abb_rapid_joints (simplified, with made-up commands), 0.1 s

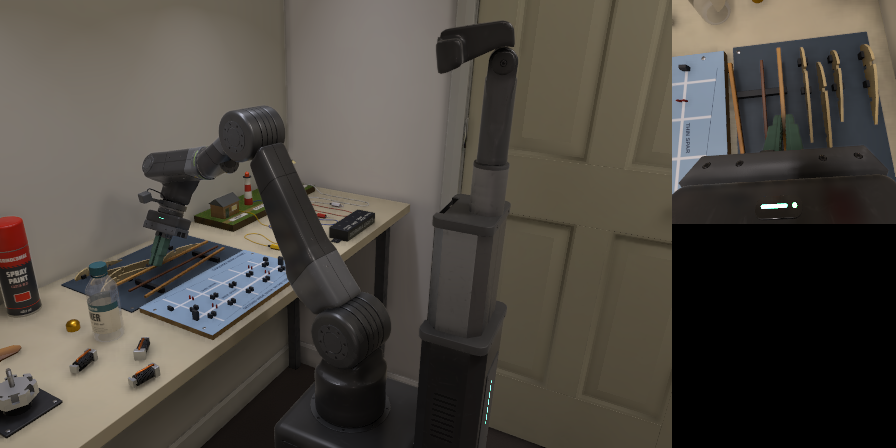R joints 10 43 60 30 82 77, 634 -48 40, 2 50 -86, 100 -4 0, 5. Torso joints 327. Base. Camera -333 798 617, 44 -82 -37, -88 -48 1
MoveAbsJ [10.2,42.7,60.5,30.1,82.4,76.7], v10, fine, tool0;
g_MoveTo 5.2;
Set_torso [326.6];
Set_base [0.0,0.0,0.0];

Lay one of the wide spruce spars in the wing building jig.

MoveAbsJ [10.7,38.7,64.6,30.1,82.5,76.2], v200, fine, tool0;
g_MoveTo 0.0;
